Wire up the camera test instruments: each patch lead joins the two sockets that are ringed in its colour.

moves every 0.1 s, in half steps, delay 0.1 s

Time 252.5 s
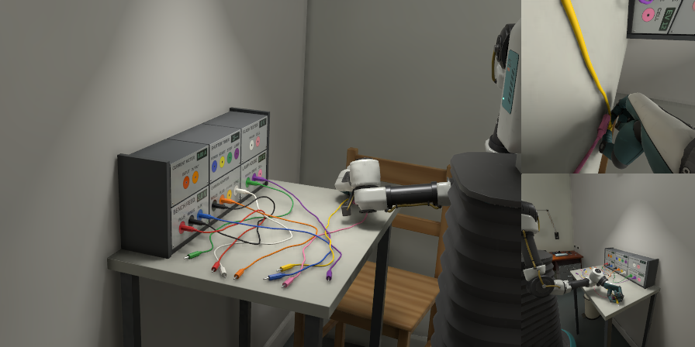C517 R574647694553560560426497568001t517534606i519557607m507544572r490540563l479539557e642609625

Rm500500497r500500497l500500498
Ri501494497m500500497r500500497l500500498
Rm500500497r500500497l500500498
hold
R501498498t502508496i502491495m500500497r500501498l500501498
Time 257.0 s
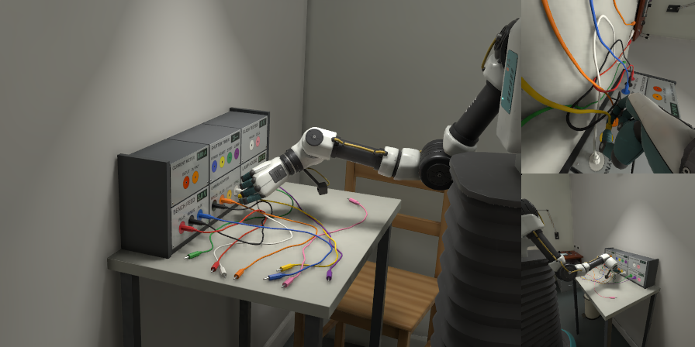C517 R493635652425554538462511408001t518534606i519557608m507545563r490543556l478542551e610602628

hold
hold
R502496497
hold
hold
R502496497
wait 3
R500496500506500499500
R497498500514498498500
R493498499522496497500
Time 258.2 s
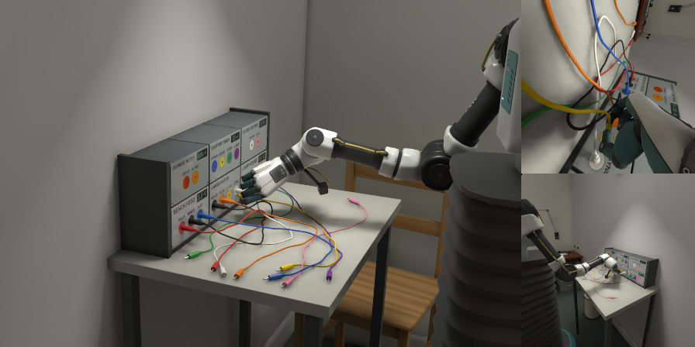C517 R493635652425553539462514409001t518534606i519557608m507545564r490542557l478542551e610602627

R492500501525496497500
R490500503520498498500
R490500503511500499500
R489496504506500499500
R489496504
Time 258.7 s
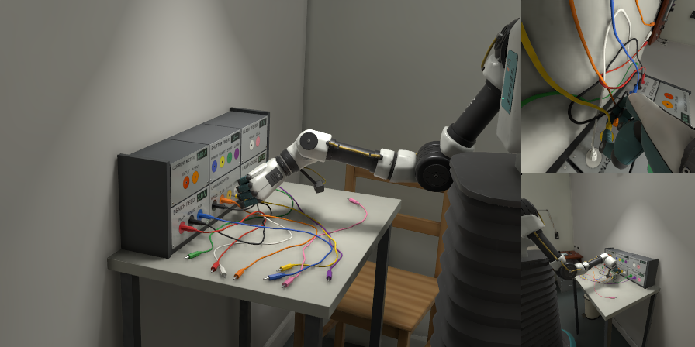C517 R490636653425549545464528411001t518534606i519557608m507545564r490542557l478542551e606602624

R492496501
R494496501t501506498i501494497
Rt501507497i501493496m500500499r499501499
R497496500t501508497i501492496
Rt501509496i501491495
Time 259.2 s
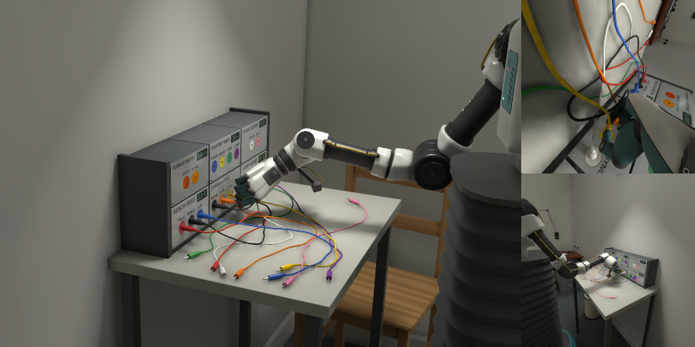C517 R489636654425549545465528411001t518534606i519557608m507545563r490543556l478542551e605601624

hold
Rt501510495i502490494
hold
R501494498
R508496496
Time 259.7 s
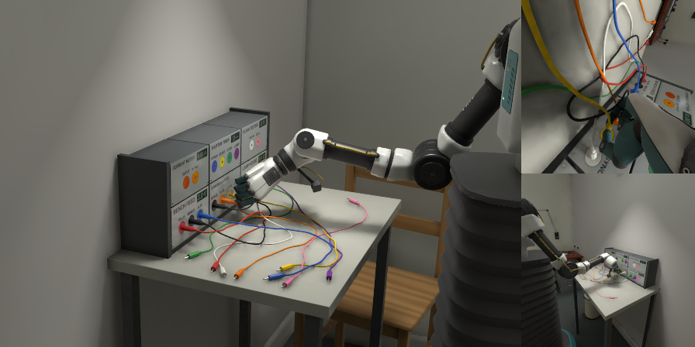C517 R489635654425549545465528411001t517535606i519557608m507545563r489543556l478542551e605601624

R513498493
R516498492t501509496i501491495
R515498491i501490495
Rt501507497i501493496
Rt501505498i501495497
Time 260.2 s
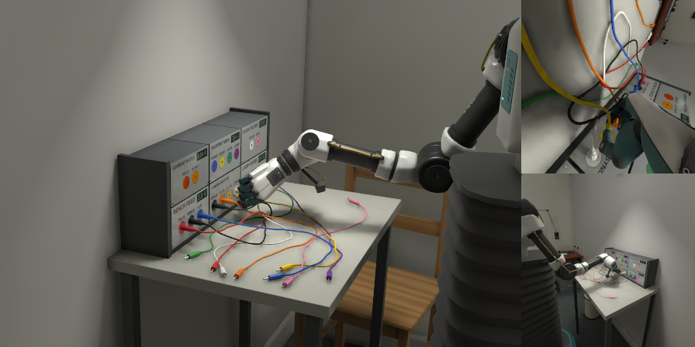C517 R492636653425549545464528411001t517534606i519557609m507545563r489543556l478542551e608603624

hold
hold
R498496499502502501500m500500501
R496496499502504504500
R493496499502504504500
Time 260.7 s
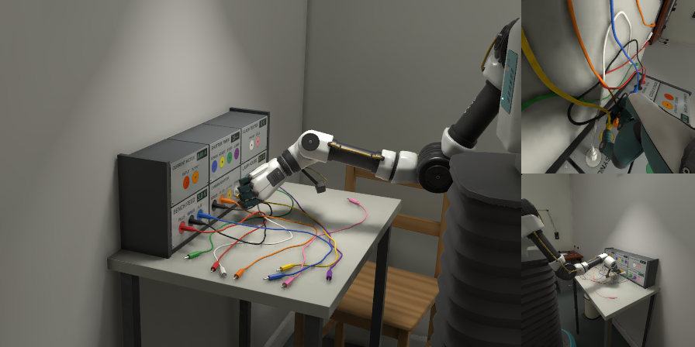C517 R491635653425548546463528411001t518534606i519557608m507545563r489543556l478542551e608603623

R492498501
R490496503500502503500
R490496503
Rt500506498i500494497
R494496501t501507497i501493496m500500499
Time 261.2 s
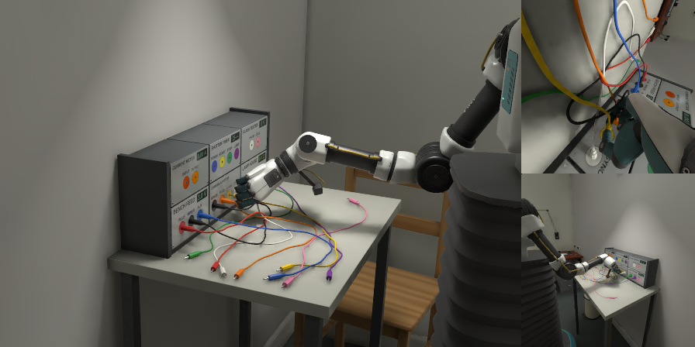C517 R489636654425546547462527412001t517534606i519557608m507545564r489543556l478542551e606602623

Rt501508496i501492495
Rt501509496i501491495
Rt501510495i501490494
hold
hold
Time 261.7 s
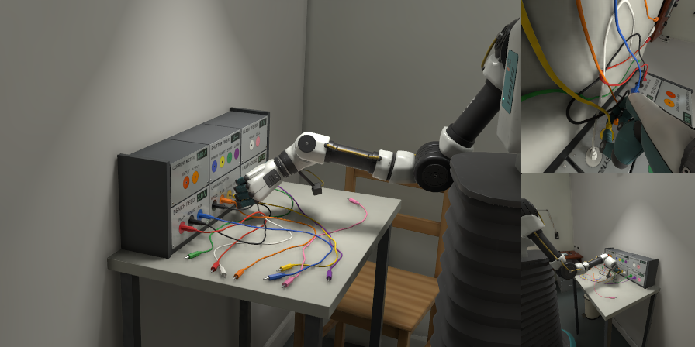C517 R489636654425547547462527412001t517534606i519557608m507545563r489543556l478542551e606602623

R504494498
R509494495
R513494493
R515496491
Rt501507497i501492496
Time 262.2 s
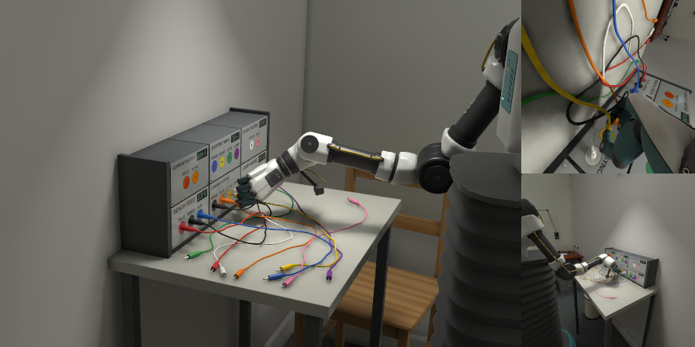C517 R491635653425546547461527412001t517534606i519557608m507545563r489543556l478542551e608603622

Rt501505498i501494497
hold
hold
R501496498500496497500m500500501
R500496500499494494500
